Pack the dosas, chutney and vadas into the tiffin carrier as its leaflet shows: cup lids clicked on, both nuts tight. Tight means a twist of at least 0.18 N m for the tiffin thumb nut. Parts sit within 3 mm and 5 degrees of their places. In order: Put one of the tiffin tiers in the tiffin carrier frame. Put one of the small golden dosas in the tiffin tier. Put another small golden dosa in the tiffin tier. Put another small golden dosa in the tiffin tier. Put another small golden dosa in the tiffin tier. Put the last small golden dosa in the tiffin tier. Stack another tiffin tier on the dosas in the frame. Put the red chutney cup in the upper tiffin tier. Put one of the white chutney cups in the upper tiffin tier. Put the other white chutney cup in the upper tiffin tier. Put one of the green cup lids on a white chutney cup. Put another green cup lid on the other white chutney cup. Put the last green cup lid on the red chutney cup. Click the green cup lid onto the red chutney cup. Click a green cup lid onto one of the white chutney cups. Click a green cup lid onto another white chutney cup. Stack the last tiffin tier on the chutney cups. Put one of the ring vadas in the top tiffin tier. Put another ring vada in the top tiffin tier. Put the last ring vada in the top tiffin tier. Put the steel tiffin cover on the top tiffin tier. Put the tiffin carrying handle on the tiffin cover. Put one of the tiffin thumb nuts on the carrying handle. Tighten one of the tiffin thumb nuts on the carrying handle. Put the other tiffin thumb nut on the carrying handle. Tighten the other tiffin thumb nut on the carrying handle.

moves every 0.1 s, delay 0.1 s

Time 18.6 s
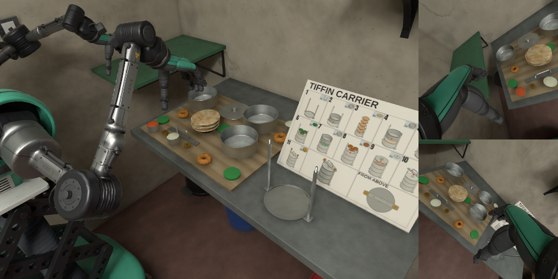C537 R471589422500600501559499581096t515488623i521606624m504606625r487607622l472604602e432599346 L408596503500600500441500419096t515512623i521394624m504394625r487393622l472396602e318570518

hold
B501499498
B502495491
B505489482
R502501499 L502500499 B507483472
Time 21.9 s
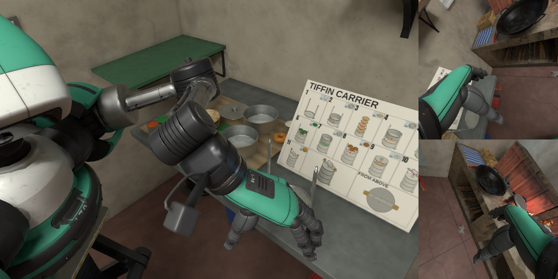C537 R470589219501600500599499485096t515488623i521606624m504606625r487607622l472604602e384599219 L513596312500600500401500515096t515512623i521394624m504394625r487393622l472396602e485570399

hold
hold
Li501500500r500508501l500501501
Li502500500m501500500r500538496l502520507
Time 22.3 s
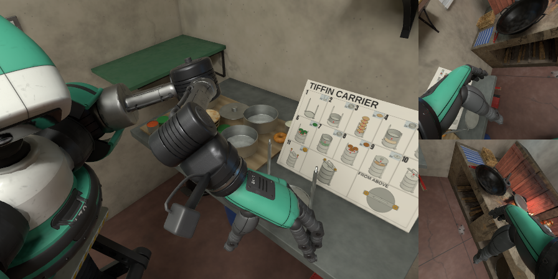C537 R470589219501600500599499485096t515488623i521606624m504606625r487607622l472604602e384599219 L513596312500600500401500515096t515512623i521394624m504394625r487393622l472396602e485570399

Li502500500m502500500r502563471l505552498
Lr502552450l507562471
Lr502525452l505540452
Lr501504474l502512464
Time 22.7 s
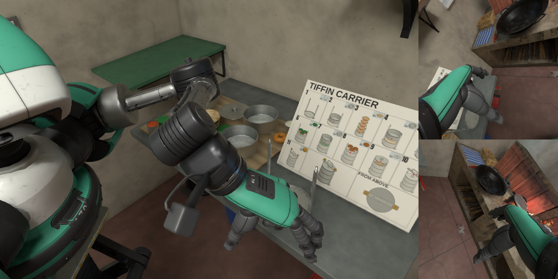C537 R470589219501600500599499485096t515488623i521606624m504606625r487607622l472604602e385599219 L513596312500600500401500515096t515512623i523394624m506394625r489459582l478458588e485570399

Ll500499483
hold
Lr500500499
Re505505500
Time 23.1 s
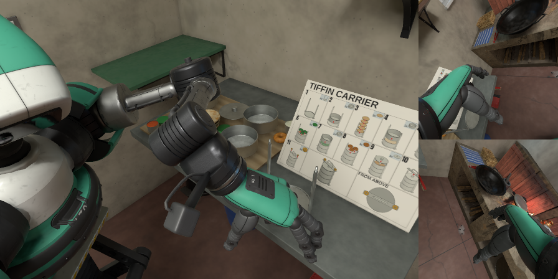C537 R470589219501600500599499485096t515488623i521606624m504606625r487607622l472604602e385599219 L513596312500600500401500515096t515512623i523394624m506394625r490460567l478461561e485570399

Re509509500 Ll500500499
Re510510500
Re510509500
Re512511501
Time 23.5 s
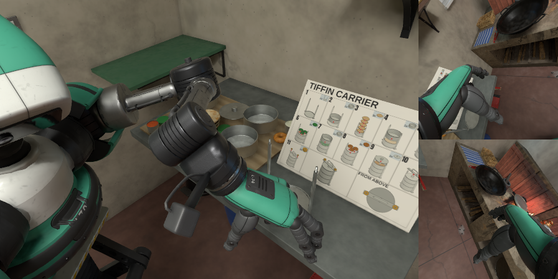C537 R470589219501600500599499485096t515488623i521606624m504606625r487607622l472604602e387601219 L513596312500600500401500515096t515512623i523394624m506394625r490460566l478461560e485570399

Re513511501
Re514512502
Re515512502
Re516511502
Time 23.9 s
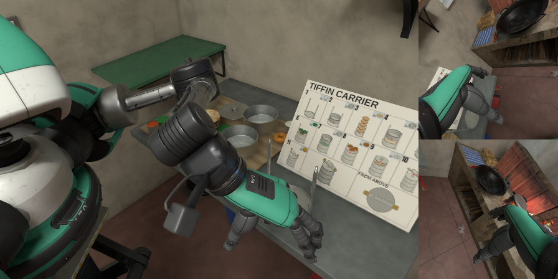C537 R470589219501600500599499485096t515488623i521606624m504606625r487607622l472604602e392606220 L513596312500600500401500515096t515512623i523394624m506394625r490460566l478461560e485570399

R503501504500499500500e516510502 L500501504500499500500t500495501i500508501m500505500
R508501510501497499500e510504501 L501500512501496499500t500490501i500514501m500511500
R515502520501493498500e505499500 L503501524501492498500t500489501i501514500m500512500
R522504531501489497500e504496499 L504503538501488497500t500487500i501511500m500512500
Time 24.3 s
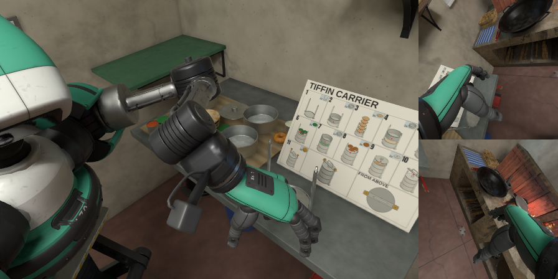C537 R472589221502600501599499487096t515488623i521606624m504606625r487607622l472604602e398609220 L513596315501600501401501511086t515505624i523406625m506402625r490460566l478461560e485570400

R528505539502487496500e507494499 L505504549502485496500t500488500i500512500m500512500e495491534
R532505542503486496500e507492498 L506504554503483496500t500488500i500513500m500512500e490483538
R533506543503485495500e506487497 L506504555503482496500t500487500i500512500m500512500e485475538
R533507543503485495500e507485497 L506505555503482496500t500489500i500512500m500512500e482478536
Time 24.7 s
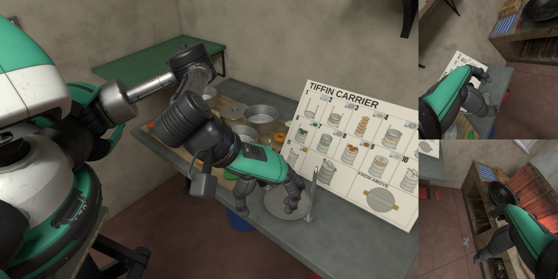C537 R484592237505600504600494506096t515488623i521606624m504606625r487607622l472604602e400606220 L515598335506600504401506490056t515490624i524422625m506417625r490460566l478461560e483567413

R533507543503485495500e515489498 L506504556503482496500t500490500i500505500m500512500e482480535
R534505543503485495500e528501503 L506504556503482496500t500491500i500505500m500507500e481483531
R535505544503485494500 L507504556503482496500t500496500i500503500m500505500e481487528
R535506545504485494500 L507504555503482496500t500497500i500503500m500503500e481490527
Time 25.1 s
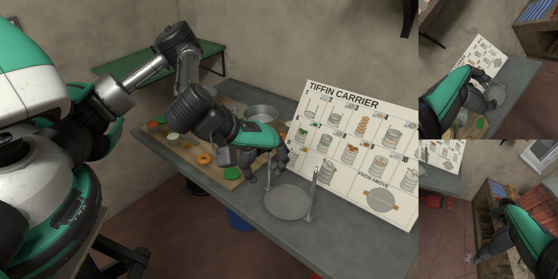C537 R497594255510599509596489526096t515488623i521606624m504606625r487607622l472604602e407602219 L518600358511599509407513465033t515477624i524430625m506430625r490460566l478461560e476559428

R534507544503485495500 L507505555504482496500m500501500e481492525
R534506543503485495500 L506504555504482495500t501490498i499505499m500505498r500499498l501500499e479490523
R534506543503485495500 L505506555503482495500t500499500i500501500m500501500r500499500l501500500e481496523
R534506544503485495500 L504507555503483496500t500493498i500503499m500504499r500500499l501500499e484505524
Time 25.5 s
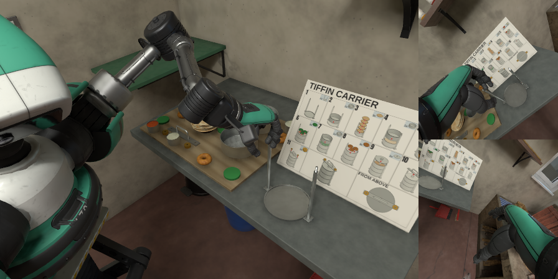C537 R511597273513598515587481545096t515488623i521606624m504606625r487607622l472604602e425609226 L520602381514598516420521444023t516472624i523435625m506434624r490460565l479461559e467555439

R534506544503485495500 L502511555503484496500t499503501i500498501m501498501r500500501l500500501e486513525
R533507544503485495500 L500515554503484496500e486516525
R534506543503486495500 L497518552503485497500m500498501e484518526
R534506543502486495500 L494522550502487497500i500499500e483521524
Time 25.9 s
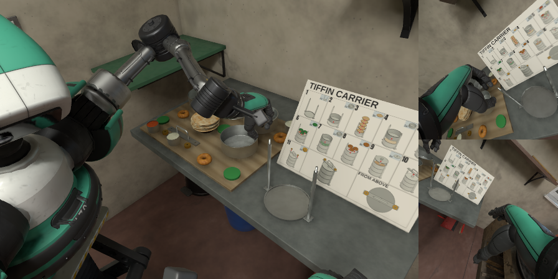C537 R525600291515596522574475562096t515488623i521606624m504606625r487607622l472604602e440612236 L521608403515596522436527428026t515473624i523433626m507433625r490460566l479461560e460559449

R534507543502485495500 L491526548502488497500e481526526
R534506543503485495500 L489529546502490497500e480529524
R534507543503486495500 L486533544502491498500
R534506543503486495500 L483535540501493498500
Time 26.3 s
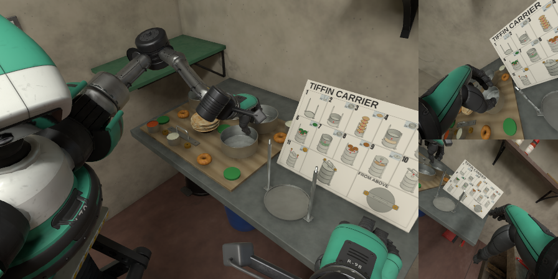C537 R539602309515595528558469575096t515488623i521606624m504606625r487607622l472604602e453612250 L517619423515595527449531420027t515474625i523432626m506433626r490460566l479461560e453570460

R533506542503486495500 L482537538501494499500
R532506540503486495500 L481538536501495499500e467535518
R527506535502488496500e519477536 L481537535501495499500
R520505525501491497500 L482535534501495499500
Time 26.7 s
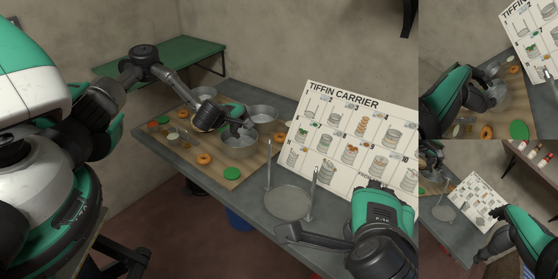C537 R552605326514593534540463584096t515488623i521606624m504606625r487607622l472604602e464606267 L509634439514595529457532416027t515474625i523432626m506433626r490460566l479461560e440583468

R512500514501495497500 L485528529501495498500
R504502506 L488522521e482510505
L493512511501498499500e490503503
L497505505e497499502
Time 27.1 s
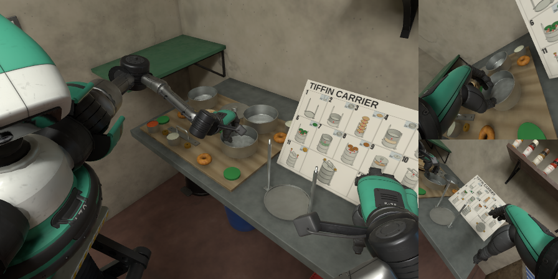C537 R556606332514592536533461586096t515488623i521606624m504606625r487607622l472604602e468599275 L504645450514594531462534414027t515474625i523432626m506433626r490460566l479461560e429591472

R501501499
hold
hold
hold
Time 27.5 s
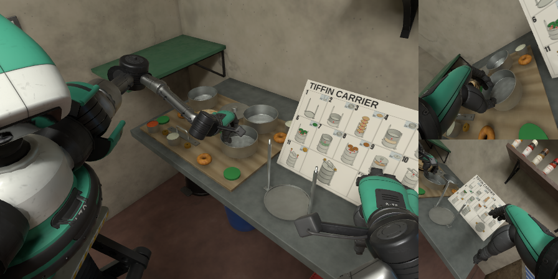C537 R556606331514592536534461586096t515488623i521606624m504606625r487607622l472604602e468599275 L504646450514594532463535414027t515474625i523432626m506433626r490460566l479461560e428591472

hold
R500499499 L500499499
L500499499
R500499499
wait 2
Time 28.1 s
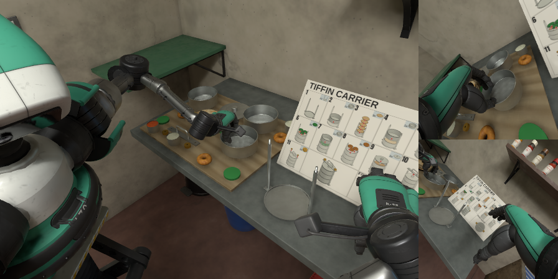C537 R556606331514592536534461586096t515488623i521606624m504606625r487607622l472604602e468599275 L504646450514594532463535414027t515474625i523432626m506433626r490460566l479461560e428591472

L499505499
L498512498
L498518498
L498521498
L498522498
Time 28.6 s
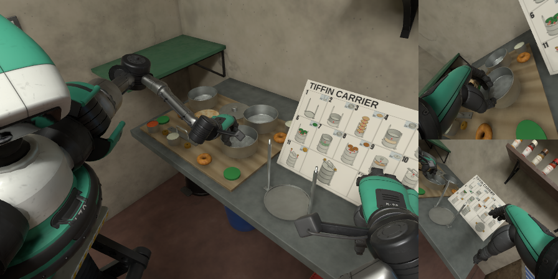C537 R556606331514592536534461586096t515488623i521606624m504606625r487607622l472604602e468599275 L503650450514594532463535414027t515474625i523432626m506433626r490460566l479461560e430591471

L499521499
L500517500
L500512500
L500506500
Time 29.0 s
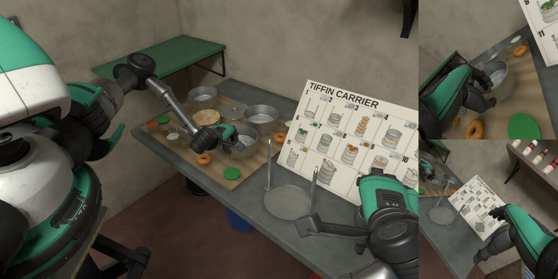C537 R556606331514592536534461586096t515488623i521606624m504606625r487607622l472604602e468599275 L503658449514594532463535414027t515474625i523432626m506433626r490460566l479461560e434590471

L499502500
hold
Lt500496500i500504500m500503500
Lt500494500i500506500m500505500
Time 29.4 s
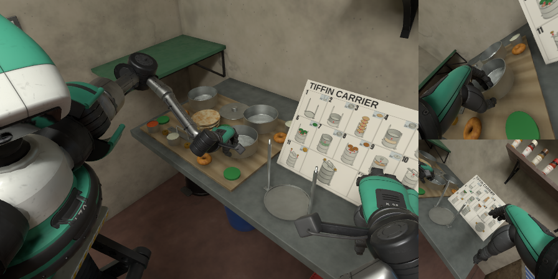C537 R556606331514592536534461586096t515488623i521606624m504606625r487607622l472604602e468599275 L503660449514594532463535414026t515474625i523433626m506433626r490460566l479461560e434590470

Lt500494500i500506500m500506500
Lt500495500i500506500m500506500
Lt500495500i500506500m500506500
Lt500495500i500506500m500506500
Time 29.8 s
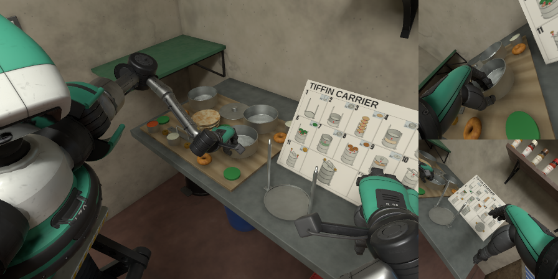C537 R556606331514592536534461586096t515488623i521606624m504606625r487607622l472604602e468599275 L503660449514594532463535414012t515467625i523440626m506440626r490460566l479461560e434590470

Lt500495500i500507500m500506500
Lt500495499i500507499m500500499
Lt500496500
Lt502485494i498508496m500508496r500500498l500500498
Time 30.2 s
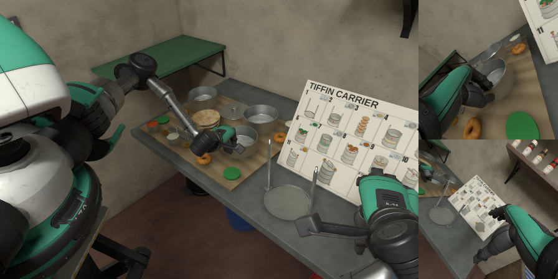C537 R556606331514592536534461586096t515488623i521606624m504606625r487607622l472604602e468599275 L503660449514594532463535414003t515463625i524446626m506444625r490460566l479461560e434590470

L500499500t504471486i496515493m499516493r500500497l501500497
L500492500t504466482i495518491m499517491r500500497
L500481500r500500497l501499497
L500467499500501500500m500517491r500500497
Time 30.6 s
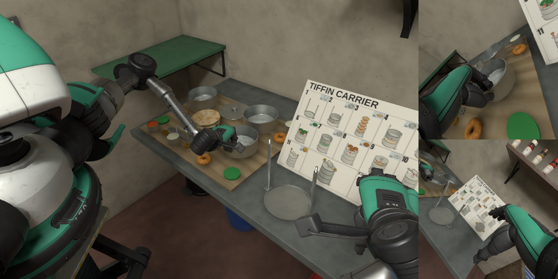C537 R556606331514592536534461586096t515488623i521606624m504606625r487607622l472604602e468599275 L503658449514594532463534414000t515460624i525447625m504445625r490460563l479461557e434590470

L502456498500502500500t506466481m502517490r500500497l500500498
L507450495500507500500t506464480i494519490m502519489r500500497l500500498
L511451491500512500500t506464479i494520490l500500498
L515456487501517499500r500499497l500499498
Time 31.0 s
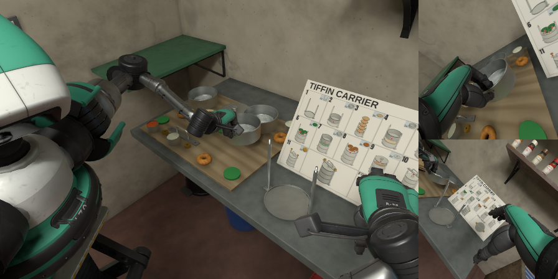C537 R556605331514592536534461586096t515488623i521606624m504606625r487607622l472604602e468599275 L505641448515594530457534416000t515460624i524447625m506445625r490460560l479460554e427591472

L516461486501518499500m499520488l500499498
L517463486501519499500
L517463486500519500500t505465480r500499498l500499499
L518463484500519500500
